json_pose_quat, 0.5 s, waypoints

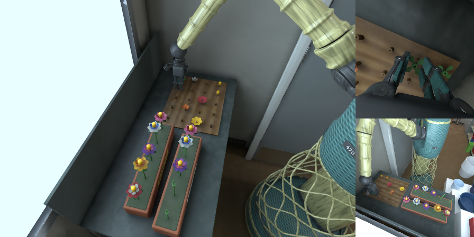R 601 -711 61, 1 -1 -100, -36 -93 0, 32. Base. Camera 808 221 912, -13 -62 -78, -97 22 -2
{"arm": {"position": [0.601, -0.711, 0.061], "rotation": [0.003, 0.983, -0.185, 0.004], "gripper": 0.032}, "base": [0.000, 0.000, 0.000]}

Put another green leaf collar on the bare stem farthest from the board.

{"arm": {"position": [0.648, -0.551, 0.161], "rotation": [0.003, 0.993, -0.118, 0.004], "gripper": 0.029}}
